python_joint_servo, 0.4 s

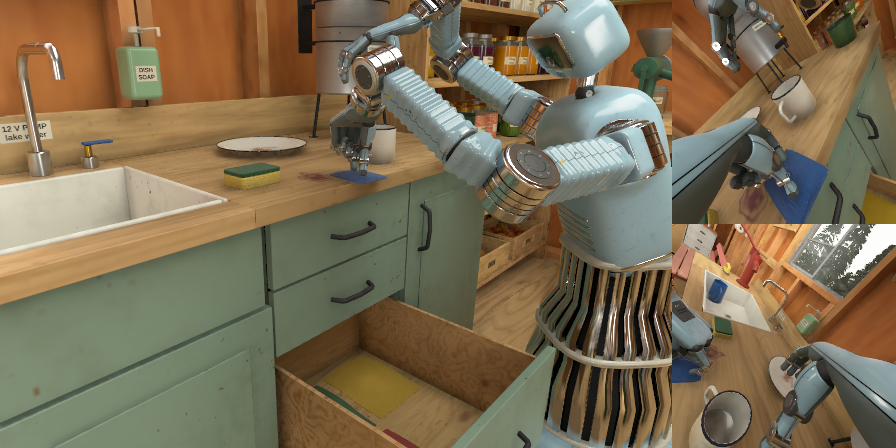R joints 130 75 -56 107 82 -98 60, 588 -137 1073, 0 0 -100, 100 0 0, 108, tips 16 23 126, 25 155 127, 7 155 127, -11 156 122, -28 156 103. L joints 90 54 -28 84 101 -86 -28, 634 60 903, -1 6 -100, -23 97 6, 20, tips 16 -58 127, 16 -120 127, 6 -68 82, -9 -63 72, -20 -61 62. Torso joints 147. Camera 707 1047 1113, -2 -95 -32, -100 3 0
right.servo_j([2.266, 1.316, -0.973, 1.869, 1.439, -1.710, 1.043])
right.gripper.move(0.108)
right.move_thumb(0.016, 0.023, 0.126)
right.move_index(0.025, 0.155, 0.127)
right.move_middle(0.007, 0.155, 0.127)
right.move_ring(-0.011, 0.156, 0.122)
right.move_little(-0.028, 0.156, 0.103)
left.servo_j([1.573, 0.948, -0.489, 1.459, 1.758, -1.500, -0.486])
left.gripper.move(0.020)
left.move_thumb(0.016, -0.058, 0.127)
left.move_index(0.016, -0.120, 0.127)
left.move_middle(0.006, -0.068, 0.082)
left.move_ring(-0.009, -0.063, 0.072)
left.move_little(-0.020, -0.061, 0.062)
torso.move(0.147)

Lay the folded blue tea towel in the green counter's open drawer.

right.servo_j([2.267, 1.314, -0.974, 1.868, 1.438, -1.711, 1.044])
left.servo_j([1.483, 1.017, -0.388, 1.542, 1.806, -1.437, -0.450])
left.gripper.move(0.023)
left.move_thumb(0.014, -0.056, 0.127)
left.move_index(0.016, -0.122, 0.127)
left.move_middle(0.007, -0.069, 0.081)
left.move_ring(-0.010, -0.064, 0.072)
